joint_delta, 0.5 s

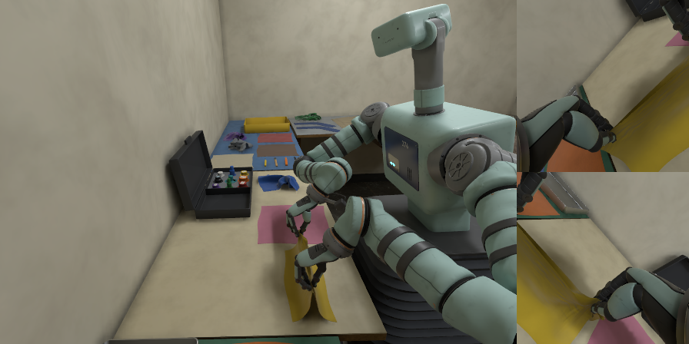R joints 66 16 -63 118 83 -150 149, 403 46 84, 0 0 -100, 100 0 0, 0, tips 12 32 104, 18 42 105, 3 40 105. L joints 33 74 -35 144 65 -97 101, 404 240 84, 0 0 -100, -100 0 0, 0, tips 14 -29 104, 18 -41 105, 4 -40 105. Torso joints 187. Base. Camera 493 706 548, 2 -93 -38, -100 -1 -4

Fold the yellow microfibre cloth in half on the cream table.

R622579507499582585476500t507540474i497474483m501487492 L629480503463637424520500t505460476i497526483m500514492 B500500500
